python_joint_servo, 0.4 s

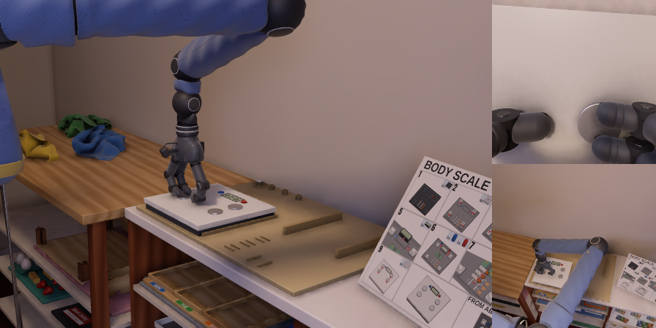R joints 93 18 -113 108 -69 -4 88, 652 9 44, 1 -1 -100, -1 100 -1, 35, tips 0 -31 159, 15 27 156, -15 26 156. Torso joints 806. Base. Camera -241 -1405 588, 59 77 -26, 80 -61 2
arm.servo_j([1.625, 0.320, -1.977, 1.882, -1.197, -0.076, 1.529])
arm.gripper.move(0.035)
arm.move_thumb(0.000, -0.031, 0.159)
arm.move_index(0.015, 0.027, 0.156)
arm.move_middle(-0.015, 0.026, 0.156)
torso.move(0.806)
base.move(0.000, 0.000, 0.000)

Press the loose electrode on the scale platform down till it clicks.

arm.servo_j([1.631, 0.310, -1.979, 1.877, -1.217, -0.066, 1.536])
arm.gripper.move(0.041)
arm.move_index(0.015, 0.032, 0.163)
arm.move_middle(-0.015, 0.033, 0.163)
torso.move(0.805)
